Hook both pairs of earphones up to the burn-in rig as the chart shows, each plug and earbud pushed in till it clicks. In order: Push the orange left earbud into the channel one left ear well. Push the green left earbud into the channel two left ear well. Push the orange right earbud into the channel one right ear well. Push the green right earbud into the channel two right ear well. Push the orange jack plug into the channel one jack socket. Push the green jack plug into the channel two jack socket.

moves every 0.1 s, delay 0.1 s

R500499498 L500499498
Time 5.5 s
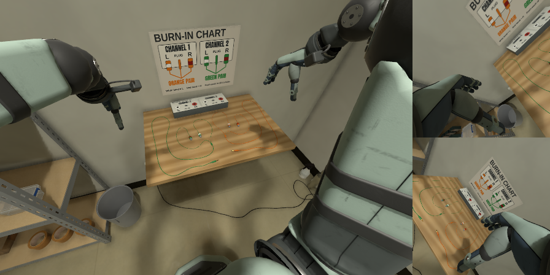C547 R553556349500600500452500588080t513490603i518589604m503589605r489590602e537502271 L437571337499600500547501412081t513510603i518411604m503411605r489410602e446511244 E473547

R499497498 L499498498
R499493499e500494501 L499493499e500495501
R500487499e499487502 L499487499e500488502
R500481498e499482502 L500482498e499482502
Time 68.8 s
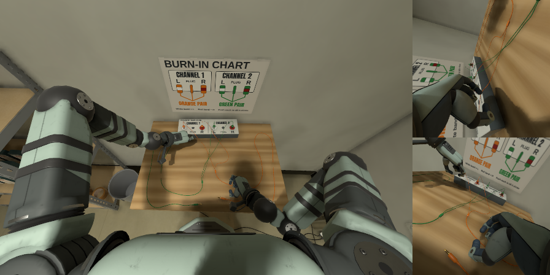C558 R526668294454589506508497600010t515523591i515555592m505536562r491534555e597601289 L473663349498589545404511473013t514479590i514443591m506463562r492466555e429560304 E500557

R489505483499508504500e510548440 L475503498493493500500
R490507481500505502500e503539445 L466505498491491500500
R490509480e498528456 L457507499489490499500
R492507485e497516472 L453507499488489499500
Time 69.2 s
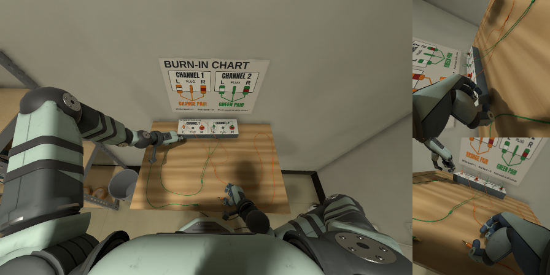C558 R521672287451587509518499598010t515523591i515555592m505536562r491534555e600622266 L459665349494594533408508460013t514479590i514443591m506463562r492466555e423559303 E500557

R496505491e499507485 L453508499487488499500
R498503496500500501500 L462506500489490499500
L472505499492493500500
L486502499
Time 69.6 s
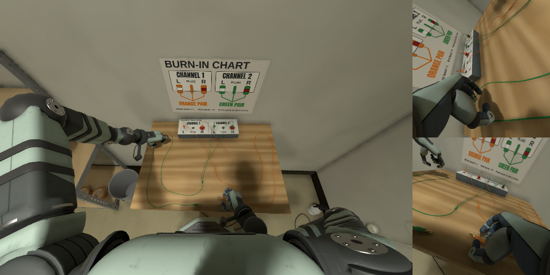C558 R520674284451586510518499598010t515523591i515555592m505536562r491534555e600627257 L441669348492598515416501446013t514479590i514443591m506463562r492466555e416560299 E500557

R501499498 L496500499499499500500
hold
hold
hold
hold
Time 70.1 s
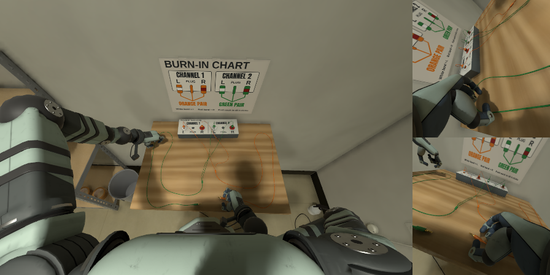C558 R520674283451586510518499598010t515523591i515555592m505536562r491534555e600626257 L438669348492599513417500444013t514479590i514443591m506463562r492466555e414561298 E500557

L502499499
R501500499 L502500500
hold
hold
hold
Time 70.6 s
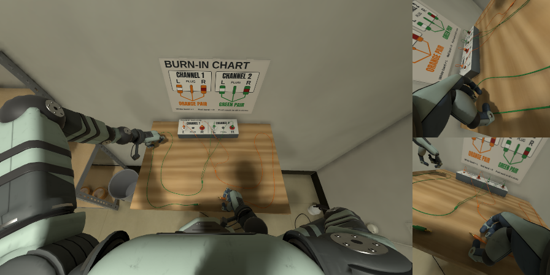C558 R520674283451586510518499598010t515523591i515555592m505536562r491534555e600626257 L439670348492599513417500444013t514479590i514443591m506463562r492466555e414561299 E500557

R502502504500502500500
R504505508500503500500e503498499
R503508507500502500500e503499496
R502511502500502500500e502500496 L501499499
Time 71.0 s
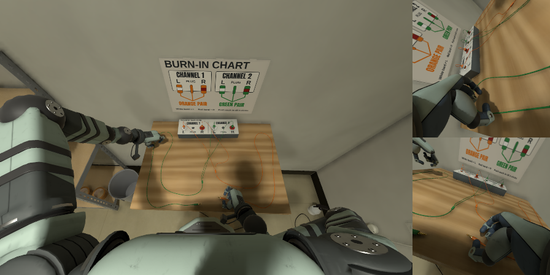C558 R521675286451586511520499598010t515523591i515555592m505536562r491534555e601626257 L439669348492599513417500444013t514479590i514443591m506463562r492466555e415561299 E500557

R501511500e500500496
R500508499e501500496
R500506499e501501495
R500504499e501501495
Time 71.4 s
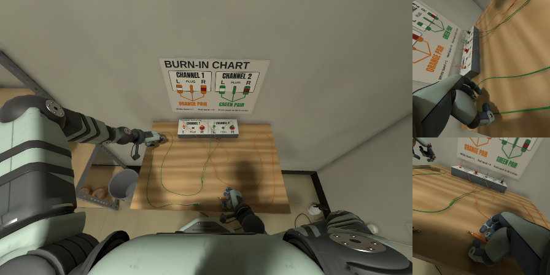C558 R521680286451586512522499598010t515523591i515555592m505536562r491534555e601626255 L439670348492599513417500444013t514479590i514443591m506463562r492466555e415561299 E500557

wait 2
Ri499501500
Rt499499500
Rt499501500i500499500
Rt499505501i500496501
Rt499504501
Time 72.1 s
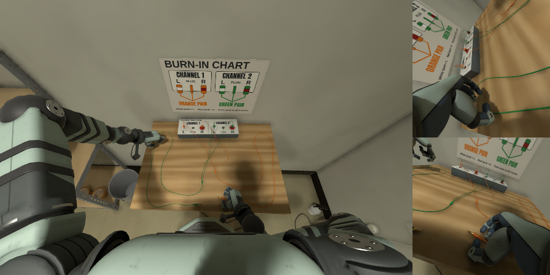C558 R521680287451586512522499598010t515523590i515555591m505536562r491534555e602626254 L439670348492599513417500444013t514479590i514443591m506463562r492466555e415561299 E500557

Ri500496501
Rt499502500i500495500
Rt499502500
Rt499502500i500495500
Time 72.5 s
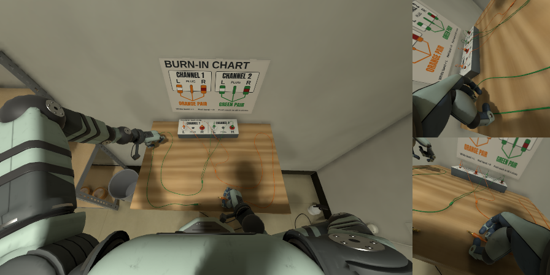C558 R521680287451586512522499598004t515527591i515551592m505536562r491534555e602626254 L439670348492599513417500444013t514479590i514443591m506463562r492466555e415561299 E500557

Rt499502500i500495500
Rt499503500
Rt499504500i500496500
Rt499499500i500500501
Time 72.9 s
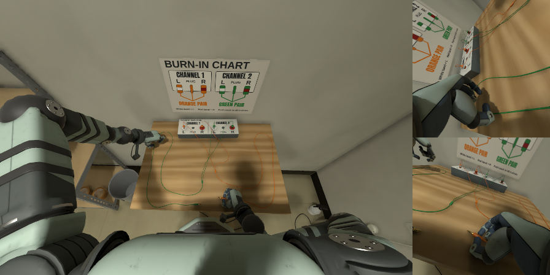C558 R521680287451586512522499598000t515528590i516546591m505536562r491534555e602626254 L439669348492599513417500444013t514479590i514443591m506463562r492466555e415561299 E500557

Rt499501499i500498499m500500499r500500499
Rt500503498i501496497m500500497r500500497
R500500498
R500497498t500505499m500500497
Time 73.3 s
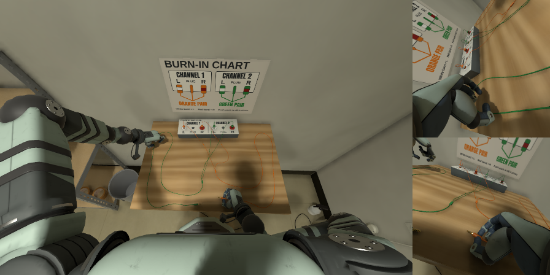C558 R521680287451586512522499598000t515529590i516545591m505536561r491534554e602626254 L439670348492599513417500444013t514479590i514443591m506463562r492466555e415561299 E500557

R500494498t499504499i500497499m500500497r500500498
R500492499501499500500t499502500i500498500r500500498e502500494
R500489501503497497500m500500498r500500498e502501490
R500488503505494494500r500501498e501501490
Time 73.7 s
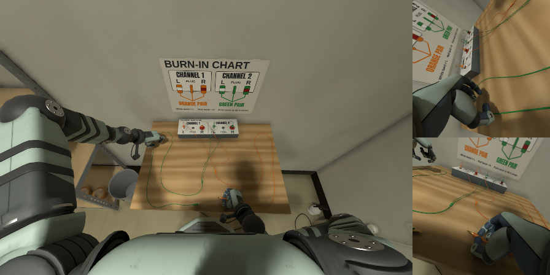C558 R521678286451586512521499598000t515530590i516545591m506537557r491534552e602626252 L439669348492599513417500444013t514479590i514443591m506463562r492466555e415561299 E500557

R500488505507492494500t501502499r500501499e501500492
R500490505507492494500e502500497
R500494503504495496500
hold
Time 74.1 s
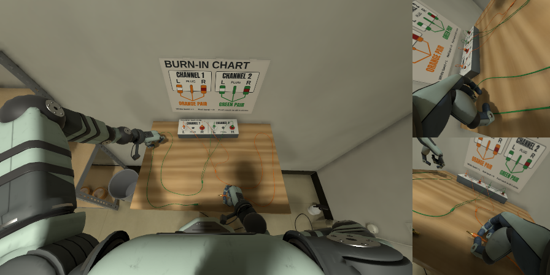C558 R521673289458589515510489599000t515529590i516544592m506537556r491535550e603627249 L439669348492599513417500444013t514479590i514443591m506463562r492466555e415561299 E500557

hold
hold
R499494504503497497500
R497487510507493494500
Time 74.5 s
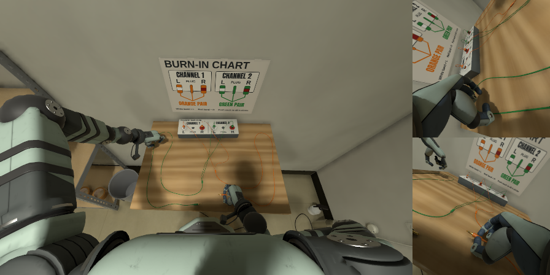C558 R521673289459590515508487599000t515529590i516544592m506537556r491535550e603627249 L439669348492599513417500444013t514479590i514443591m506463562r492466555e415561299 E500557

R494484516509490492500
R491485520510488491500
R489487522510488490500
R489488522511488490500
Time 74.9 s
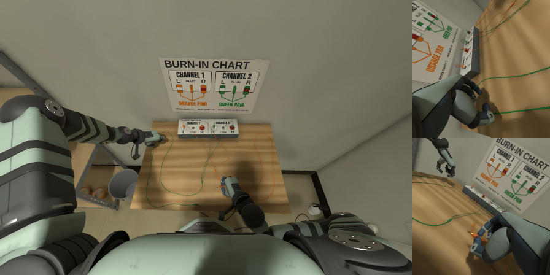C558 R518666297468592522490473596000t515529590i516544592m506537556r491535550e602626254 L439669348492599513417500444013t514479590i514443591m506463562r492466555e415561299 E500557

R488489522511488490500e498495518
R488490522511488490500e498493518
R488491522510488490500e499491520
R488491523510488491500
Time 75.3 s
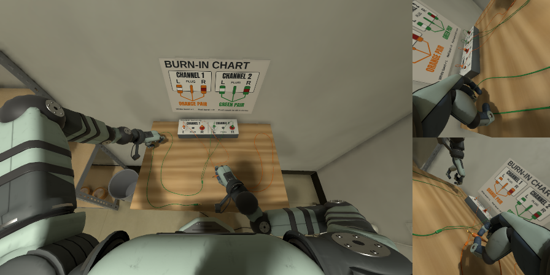C558 R513662308477592533468461586000t515529590i516544592m506537556r491535550e599625262 L439670348492599513417500444013t514479590i514443591m506463562r492466555e415561299 E500557

R488492523511488491500
R487493522511487490500
R487493522510488490500
R487493523510488491500
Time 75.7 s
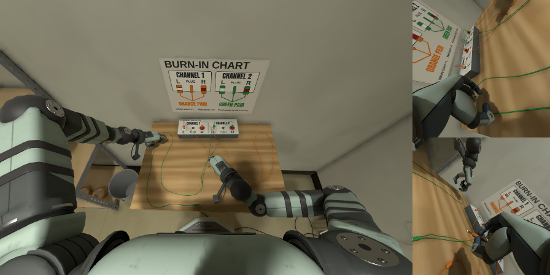C558 R507659319484588544446455571000t515529590i516544592m506537556r491535550e598620271 L439670348492599513417500444013t514479590i514443591m506463562r492466555e415561298 E500557

R487494523510488491500e496489518
R488494523511488490500e495490517
R488494523511488490500e494488517
R487495523510487490500e492487518
